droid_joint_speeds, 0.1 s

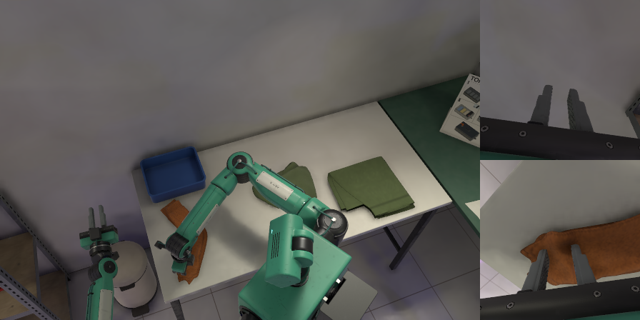R joints 93 2 -102 98 -89 79 66, 464 116 17, 0 -1 -100, 48 -88 1, 32. L joints 106 66 -100 110 144 11 138, 696 244 386, 80 -58 17, 60 80 -8, 22. Torso joints 529. Base. Camera -149 489 1650, 39 -45 -80, -77 -64 -1

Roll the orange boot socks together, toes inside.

[-0.01, 0.00, -0.01, -0.01, -0.01, -0.01, 0.00, 0.71, 0.00, 0.00, 0.00, 0.00, 0.00, 0.00, 0.00, 0.80, -0.001, 0.000, 0.000, 0.00]
